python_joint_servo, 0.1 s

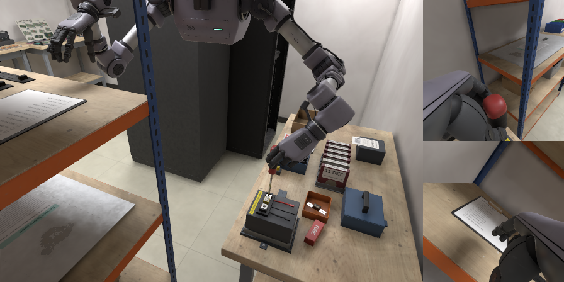R joints 38 23 123 -155 106 -170, 536 -224 543, 26 -1 -97, 96 5 26, 96, tips 15 -12 123, 26 105 124, 5 106 125, -16 106 122, -40 102 103. L joints 1 53 98 90 -69 -15, 439 395 273, -22 -43 -88, -90 44 1, 25, tips 16 -26 124, 22 -67 124, 5 -65 124, -12 -43 56, -28 -40 51. Torso joints 749. Base. Camera 1144 476 755, -79 -33 -52, -39 92 0
right.servo_j([0.670, 0.404, 2.143, -2.709, 1.858, -2.963])
right.gripper.move(0.096)
right.move_thumb(0.015, -0.012, 0.123)
right.move_index(0.026, 0.105, 0.124)
right.move_middle(0.005, 0.106, 0.125)
right.move_ring(-0.016, 0.106, 0.122)
right.move_little(-0.040, 0.102, 0.103)
left.servo_j([0.013, 0.921, 1.711, 1.570, -1.199, -0.259])
left.gripper.move(0.025)
left.move_thumb(0.016, -0.026, 0.124)
left.move_index(0.022, -0.067, 0.124)
left.move_middle(0.005, -0.065, 0.124)
left.move_ring(-0.012, -0.043, 0.056)
left.move_little(-0.028, -0.040, 0.051)
torso.move(0.749)
base.move(0.000, 0.000, 0.000)

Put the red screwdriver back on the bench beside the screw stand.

right.servo_j([0.670, 0.403, 2.143, -2.710, 1.858, -2.964])
left.servo_j([-0.088, 0.983, 1.797, 1.539, -1.031, -0.103])
left.gripper.move(0.010)
left.move_thumb(0.017, -0.063, 0.108)
left.move_index(0.020, -0.049, 0.118)
left.move_middle(0.005, -0.049, 0.117)
left.move_little(-0.028, -0.041, 0.051)
